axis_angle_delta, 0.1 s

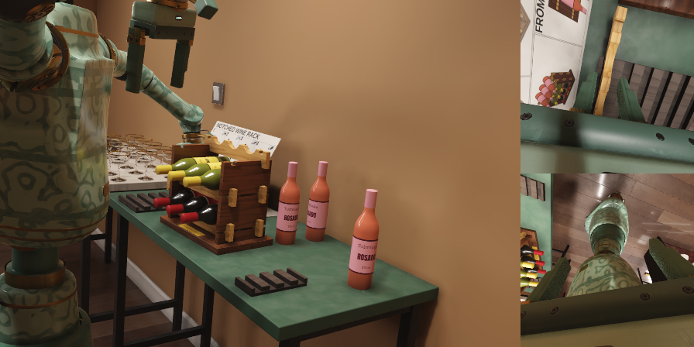R 277 -269 451, -9 12 -99, -48 -88 -7, 110. L 318 628 94, 14 -24 -96, -86 -51 0, 29. Base. Camera 379 -1150 495, 9 98 -20, 99 -7 9

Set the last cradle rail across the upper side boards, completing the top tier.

right position: 0.0 0.0 0.0
left position: -0.2 0.2 -0.4; rotation: 0.98 -0.15 0.12 0.4
base: 0.0 0.0 0.0
